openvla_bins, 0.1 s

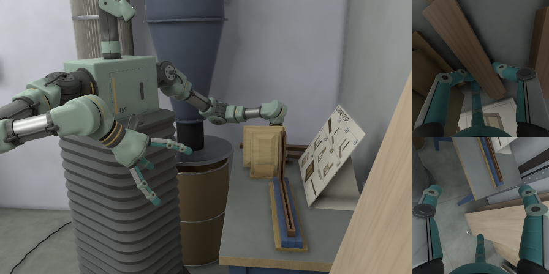R -106 87 851, 64 56 52, 57 11 -81, 142, tips 0 -82 147, 71 41 147, -71 41 147. L 314 109 1555, 2 95 30, 15 -30 94, 28, tips 0 32 146, 7 -16 141, -7 -16 141. Base. Camera 600, -2 -95 -31

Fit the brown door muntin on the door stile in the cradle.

128 128 128 128 128 128 255 128 128 128 128 128 128 128 128 128 128 123 126 128 128 128 25 128 130 129 130 127 129 126 127 129 128 128 128
